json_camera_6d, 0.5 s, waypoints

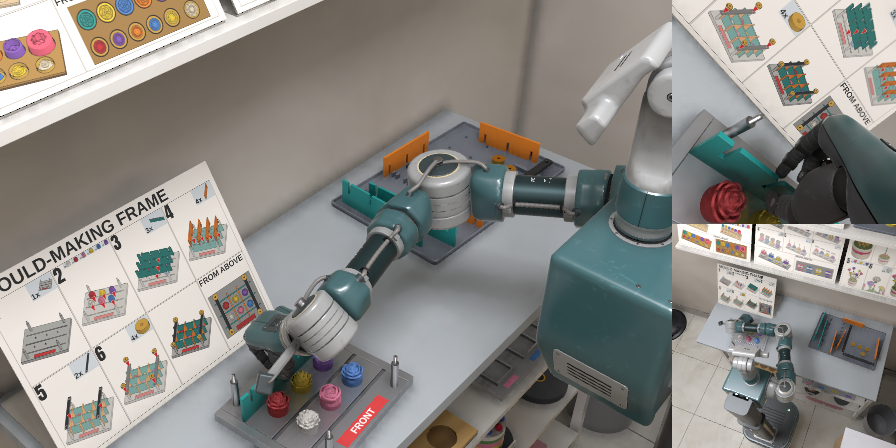R -92 219 1309, 8 63 77, -78 -44 44, 5, tips 15 32 124, 15 61 125, 6 43 74, -10 41 64, -22 40 58. Base. Camera 1034, -1 -79 -61
{"arm": {"position": [-0.092, 0.219, 1.309], "rotation": [-0.617, 0.642, -0.456, -0.783, -0.438, 0.442], "gripper": 0.005, "thumb": [0.015, 0.032, 0.124], "index": [0.015, 0.061, 0.125], "middle": [0.006, 0.043, 0.074], "ring": [-0.010, 0.041, 0.064], "little": [-0.022, 0.040, 0.058]}, "base": [0.000, 0.000, 0.000]}

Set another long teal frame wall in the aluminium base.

{"arm": {"position": [-0.093, 0.198, 1.293], "rotation": [-0.617, 0.641, -0.456, -0.783, -0.438, 0.442], "gripper": 0.006, "thumb": [0.015, 0.031, 0.124], "index": [0.015, 0.062, 0.125], "middle": [0.006, 0.044, 0.074], "ring": [-0.010, 0.040, 0.066], "little": [-0.022, 0.040, 0.059]}, "base": [0.000, 0.000, 0.000]}
